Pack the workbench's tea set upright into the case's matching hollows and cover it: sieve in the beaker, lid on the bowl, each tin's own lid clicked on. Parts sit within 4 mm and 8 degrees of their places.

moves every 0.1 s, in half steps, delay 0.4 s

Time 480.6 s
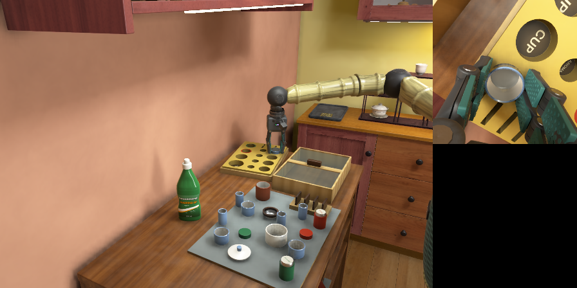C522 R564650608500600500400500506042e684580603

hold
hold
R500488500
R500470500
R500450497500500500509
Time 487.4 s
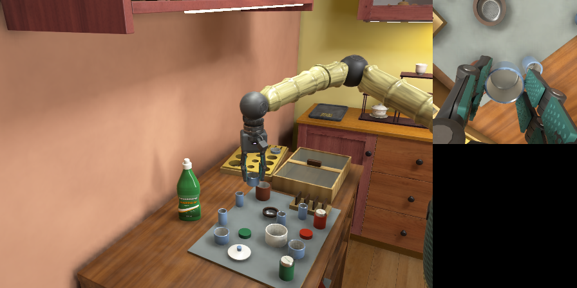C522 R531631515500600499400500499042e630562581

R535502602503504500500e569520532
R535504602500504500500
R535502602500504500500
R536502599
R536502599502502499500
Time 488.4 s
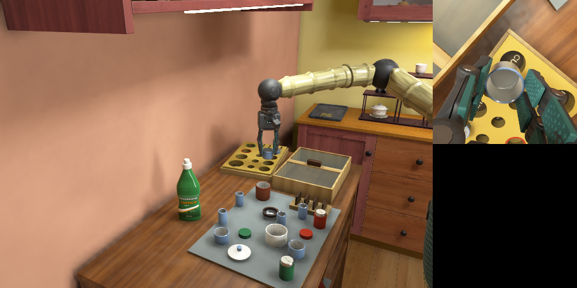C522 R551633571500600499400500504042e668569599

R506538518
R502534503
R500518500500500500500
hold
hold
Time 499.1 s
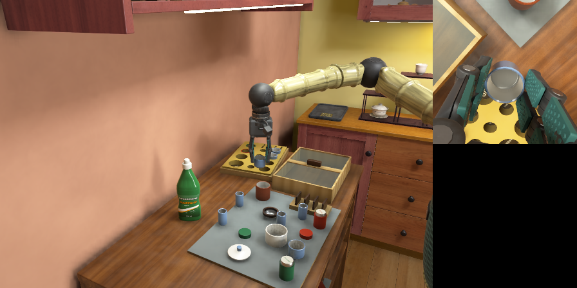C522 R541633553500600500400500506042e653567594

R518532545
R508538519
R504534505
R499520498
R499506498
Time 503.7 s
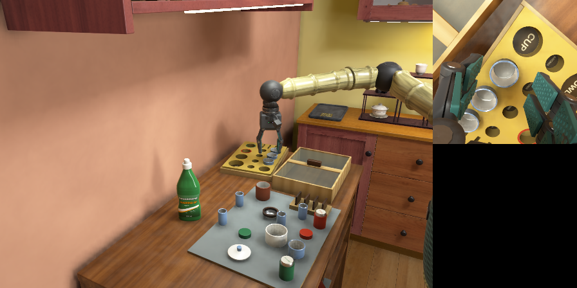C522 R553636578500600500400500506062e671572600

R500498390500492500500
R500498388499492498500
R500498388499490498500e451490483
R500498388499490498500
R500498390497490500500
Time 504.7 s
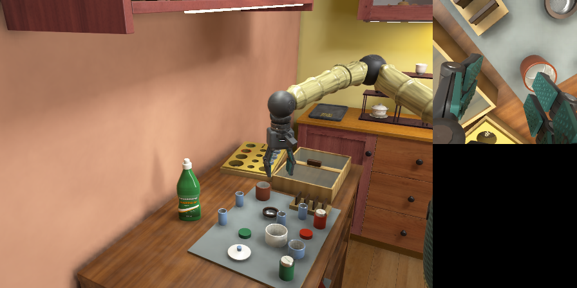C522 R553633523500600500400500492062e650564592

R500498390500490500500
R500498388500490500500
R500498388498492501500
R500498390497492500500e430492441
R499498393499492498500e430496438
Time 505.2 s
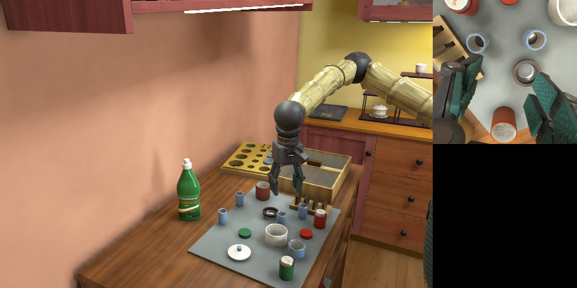C522 R553633490500600501402500481062e632559581

R499498393500494500500e432494434
R501506408498496501500e443496441
R502522432
R501532463498498501500
R500536484
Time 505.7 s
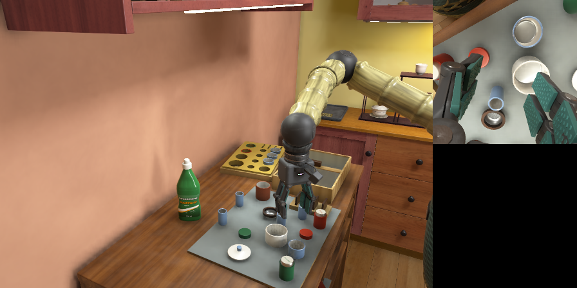C522 R553632459501600501404501474062e611555564

R500528497
R500512500
hold
hold
hold
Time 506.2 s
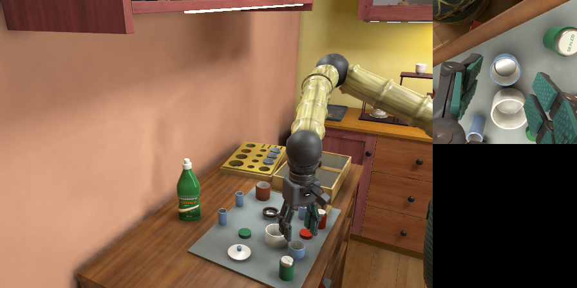C522 R553639446500600500404500472062e600557553

R500522500
R500542500
R500546500
R499536498
R502520499
hold
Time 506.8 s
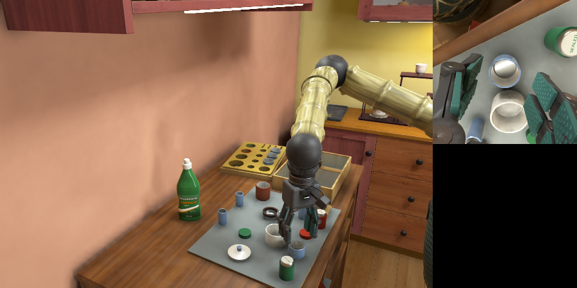C522 R553642446500600500404500472062e599558553

hold
R499500498500500500476
R499500498
hold
hold
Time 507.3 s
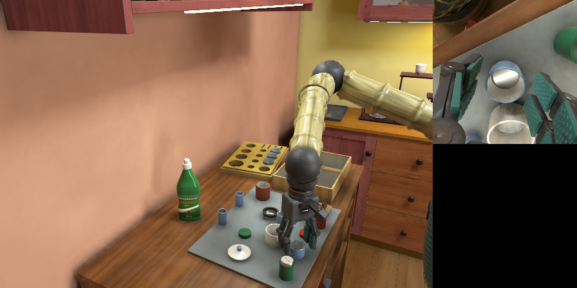C522 R553650446500600500404500472062e598562553

hold
R500498500500500500494
hold
hold
hold
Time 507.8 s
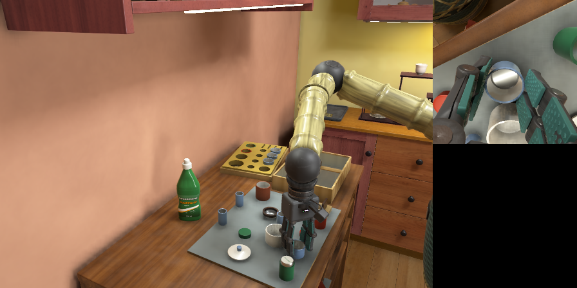C522 R553650446500600500404500472043e598562553

R500480500
R500458500
R500438500
R501430504e518472506
R500442523
R497460548500502500500
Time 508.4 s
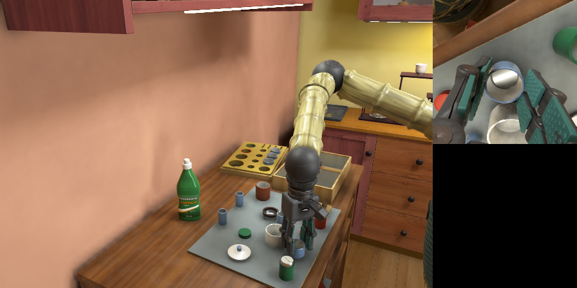C522 R553648446500600500404500472042e598561553

R496480575499506498500
R495494596502506499500
R495500609502508499500
R494498612500508500500
R493498610500510500500
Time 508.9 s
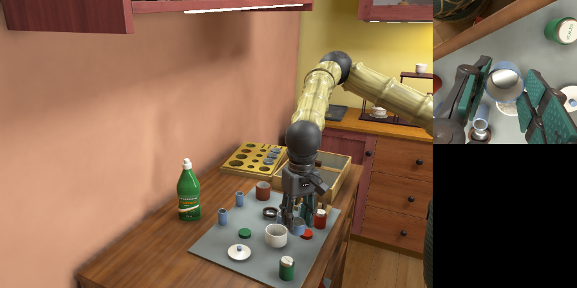C522 R553633451500600500404500472042e605555558

R495500609503510500500e566516555
R495498609503510500500
R495498609500512500500
R493498610500512500500
R494500612502512499500
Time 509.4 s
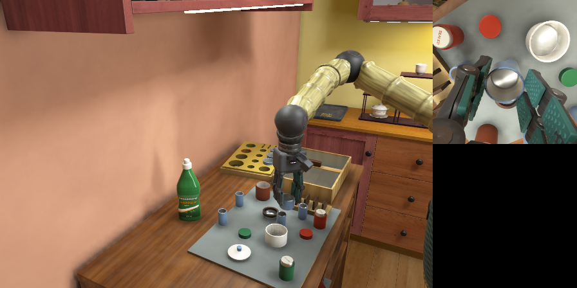C522 R551632480500600499402500480042e623557575

R494498612503512500500
R493498610501510502500e556518529
R493500610501510502500e551520526
R493502610502510499500e546516522
R495498609502510499500e542512518
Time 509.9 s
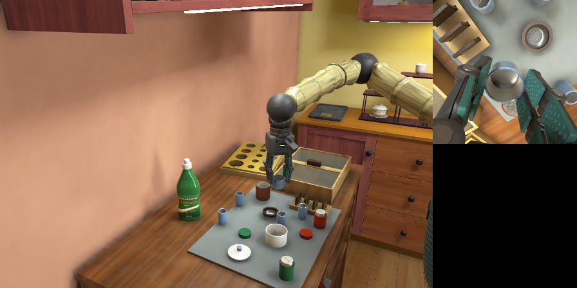C522 R550632511500600499400500491042e642562588

R495500609503510500500e541512516
R493504607501508502500
R493510600500506500500
R496526575
R496538547503502500500
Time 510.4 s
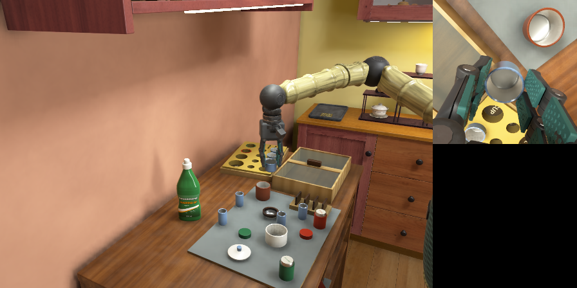C522 R549632542501600499400501501042e656566595

R497540522
R499536506
R500520497
hold
R499498498
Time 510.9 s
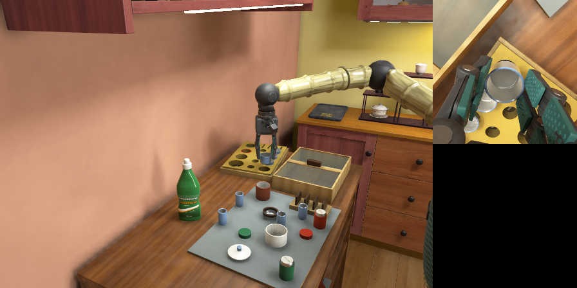C522 R547637566501600499400501506042e662571598

hold
hold
R500504500
R497508500
R497520500
R499528498
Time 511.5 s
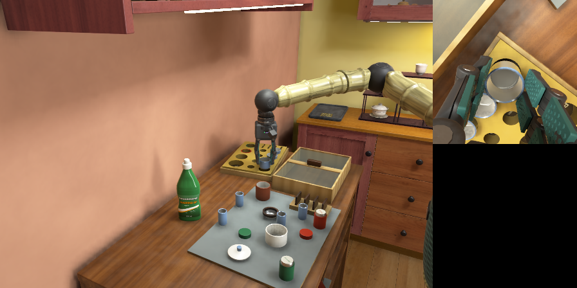C522 R547642567500600500400500506042e662573598

R502528499
R502520499
R500510500
hold
hold
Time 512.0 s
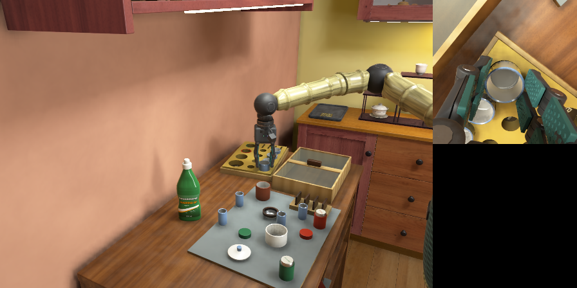C522 R547647567500600500400500506042e661574598

R500500500500500500511
hold
hold
hold
R499496498
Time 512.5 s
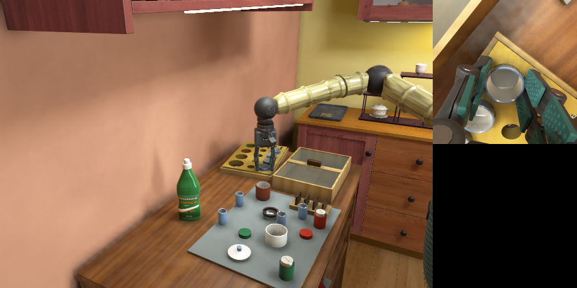C522 R547650567500600500400500506042e661575598

R499482498
R499462498500500500491e506494501
R500444497e503482498
R498438494e501472494
R491446479e488476492
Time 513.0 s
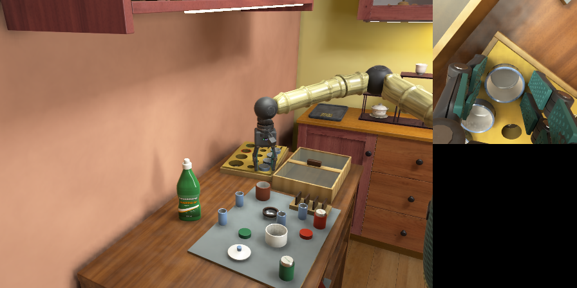C522 R547649567500600500400500506054e661575598

R482464461e476482489
R469480438e456486484
R460490417
R455496408
R455498408
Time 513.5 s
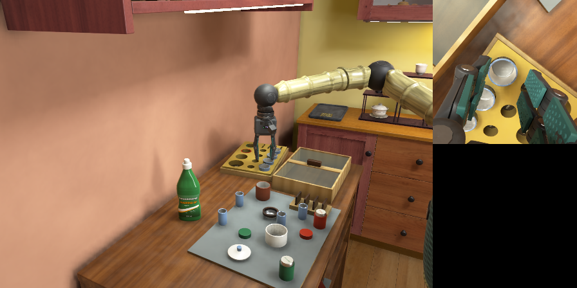C522 R546636565500600500400500506045e661570597

R455498408
R457496407
R457496407e428496460
R455496408e429500459
R456498412
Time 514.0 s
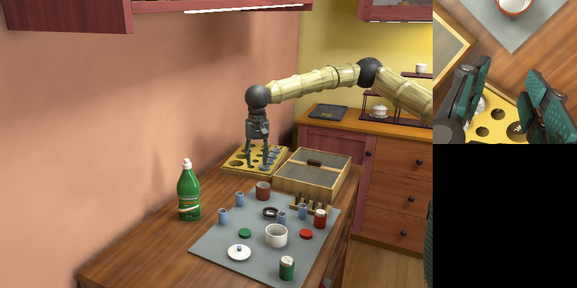C522 R535633544500600500400500506044e645566590

R461502419
R471514438
R482528461
R491534482
R498532494
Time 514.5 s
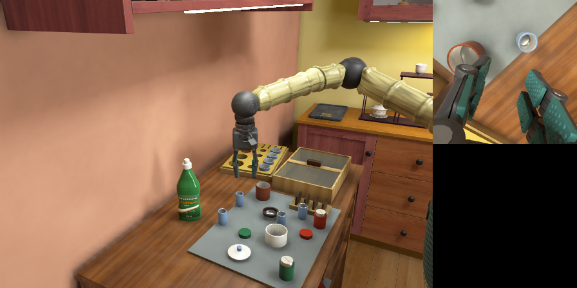C522 R523632518501600500400501506045e625564579

R502518499
R500506500
hold
hold
R502506499
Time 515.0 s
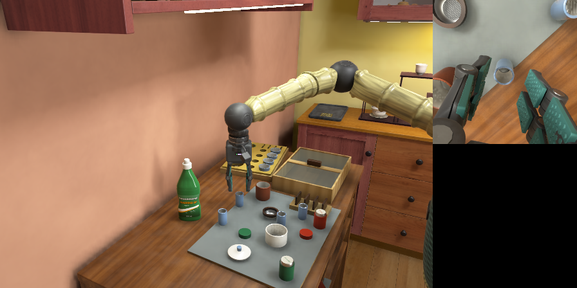C522 R518638509500600500400500506045e617566574

R503514500
R503522500
R500528500
R500528500
R500522500
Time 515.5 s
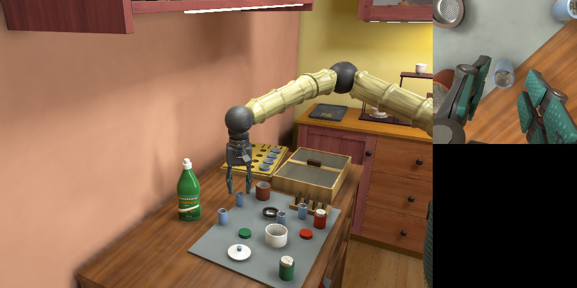C522 R518641508500600500400500506044e617567574

R500512500
hold
hold
R502500499500500500476
hold
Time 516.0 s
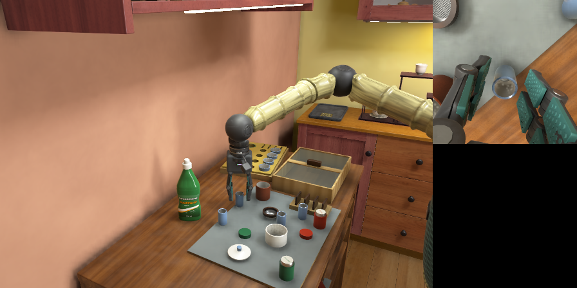C522 R519648509500600500400500506045e617570575

hold
hold
hold
hold
R500498500500500500494
hold
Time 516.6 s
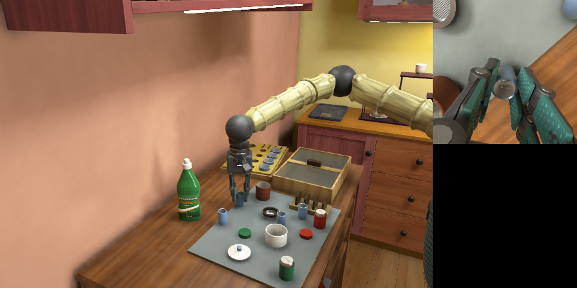C522 R519648509500600500400500506024e617570575

hold
hold
R499478498
R500456500
R502444509500504500500
R507446522500506500500
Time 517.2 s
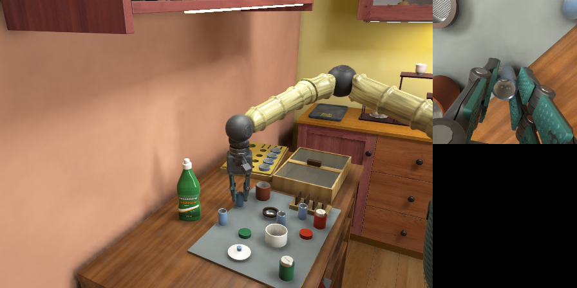C522 R519648509500600500400500506024e617570575

R515462547500514500500e535488521
R523482571500522500500e546498532
R526494584500530500500e554500536
R527496586502534499500e555498533
R526496581502536499500
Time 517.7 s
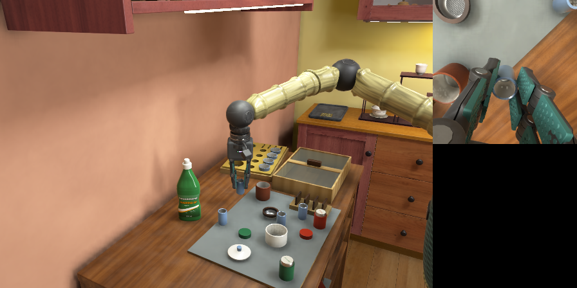C522 R520636512500600500400500509024e620565575

R523496577502536499500
R522498572502536499500
R521498568500536500500
R521496565500536500500
R521496565502536499500
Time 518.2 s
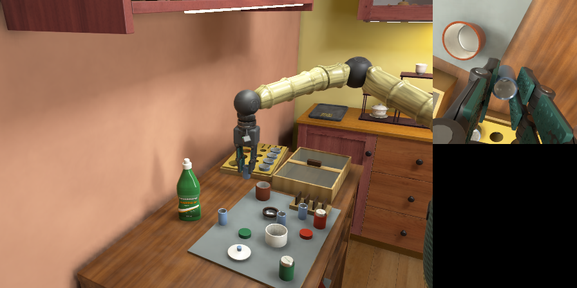C522 R527634535500600500408500539024e634564584

R521496562502536499500
R520498561500534500500
R519498562500536500500e535506515
R520496563502536499500e532508515
R519496562502534499500e533502512
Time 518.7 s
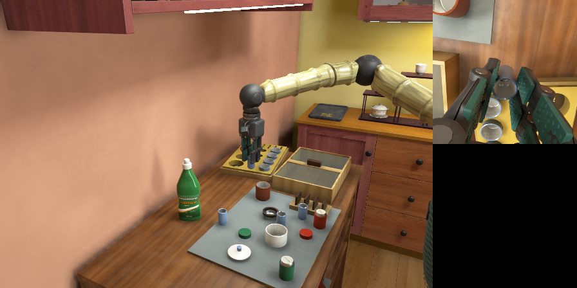C522 R533634554500600500427500568024e645564590

R519496562501534502500
R520496563501536502500
R522496567502536499500
R522496569502536499500
R522496572500536500500
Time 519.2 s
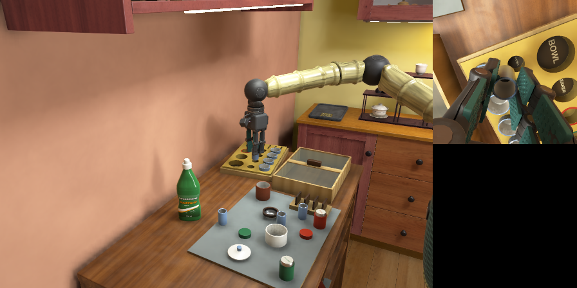C522 R538633570500600500451501587024e655565594

R524498575500536500500
R526498581502536499500
R527496586502532499500
R526500584502528499500e525512509
R521514565501520502500
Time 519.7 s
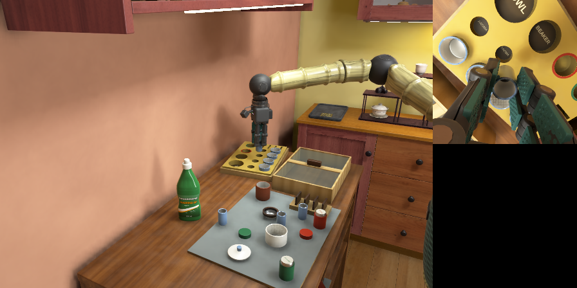C522 R544632589500600499484500599024e663565596

R513530538501512502500
R505536516502506499500
R501530504
R499518498
hold
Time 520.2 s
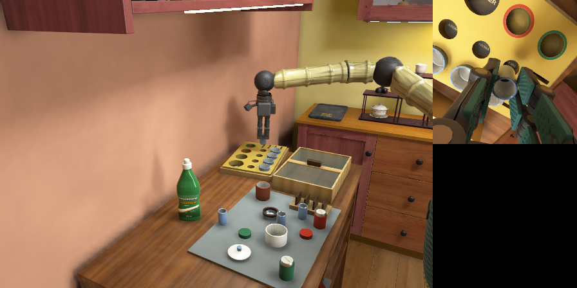C522 R551635612500600499513501599024e670567599

hold
hold
hold
R500504500
R500512500
R500522500
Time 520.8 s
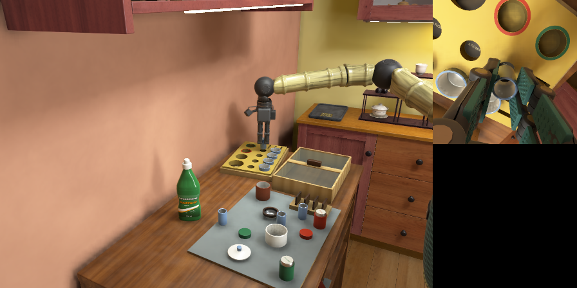C522 R551640613500600500515500599024e670570599

R500528500
R500526500
R500520497
R500512497
hold
hold
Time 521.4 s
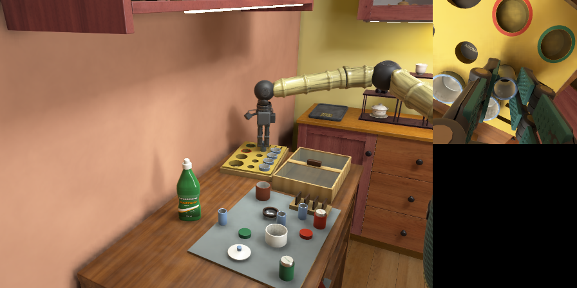C522 R552645613500600500515500599024e669571599

R500500500500500500511
hold
hold
hold
R500488497
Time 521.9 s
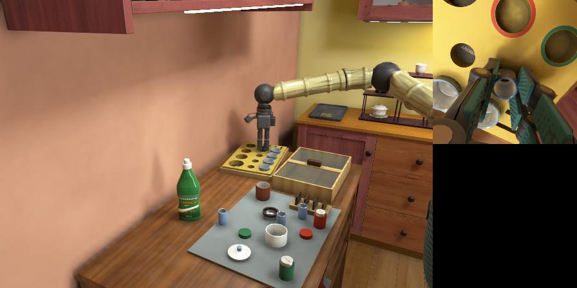C522 R551648613500600500515500599024e669572600

R500470497
R499450498500500500509
R499436498
R500436490
R500448477
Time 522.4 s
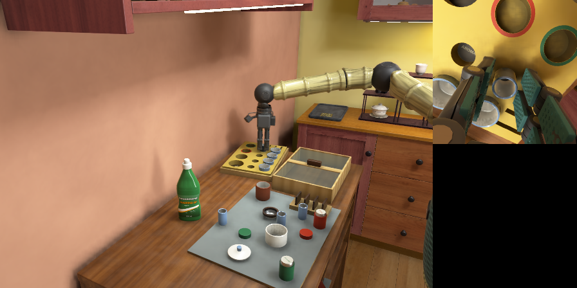C522 R552647613500600500515500599035e669572600

R498466453
R497484423e503492498
R497494403500502500500
R499500396
R498502394
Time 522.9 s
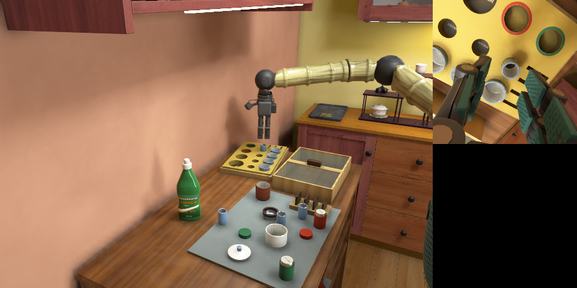C522 R552632610500600500515500599044e670566598

R498502394499502498500
R497502393
R498502392500502500500
R498502394500504500500e475490491
R498502394
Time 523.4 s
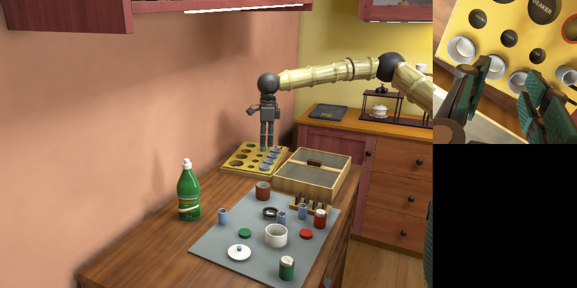C522 R551631583500600500516500599044e670563597

R498502394497502500500
R497500393497502500500
R496500396
R498502394500502500500e453486479
R498502394500504500500
